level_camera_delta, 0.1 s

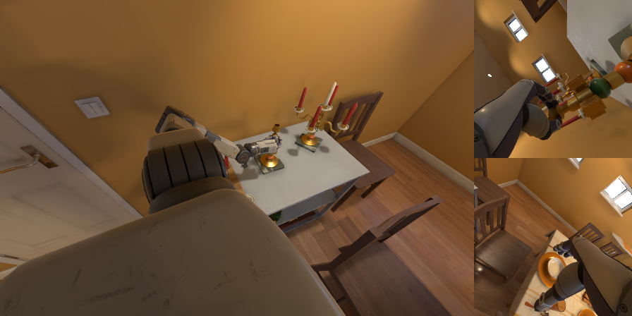R 558 279 -259, 0 100 0, 92 0 40, 96, tips 15 -12 123, 21 106 124, 4 106 125, -13 107 122, -28 104 102. L 189 602 640, 41 7 91, -91 0 41, 23, tips 15 -29 123, 22 -67 126, 6 -67 125, -10 -43 56, -22 -42 51. Base. Head 66 50. Camera 1600, 0 76 64, 100 0 0

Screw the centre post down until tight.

R501500502500500500500 L503499505500494499486t501491497i500506499m500506498r500500500l501501501 B500500500 E500500
